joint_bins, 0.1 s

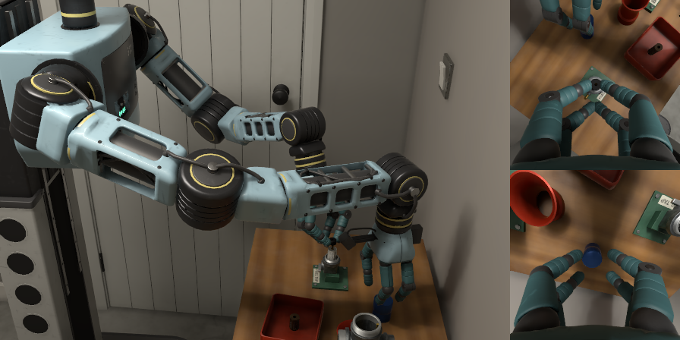R joints 70 20 -68 47 66 -87 -83, 616 -211 65, 0 0 -100, -28 96 0, 33, tips 18 -24 131, 19 25 131, -19 25 131, -19 -24 131. L joints 41 -2 -46 81 32 -84 83, 519 -98 87, 25 -38 -89, -84 -54 0, 8, tips 19 13 130, 19 -11 129, -19 -5 130, -19 5 130. Torso joints 664. Base. Camera 441 -991 720, -6 88 -48, 100 7 0

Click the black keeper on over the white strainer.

128 128 128 128 128 128 128 75 128 128 128 128 128 128 128 128 128 128 128 128 128 128 128 127 128 129 127 0 128 128 128 128 128 128 128 128 128 128 128 128 128 128 128 128
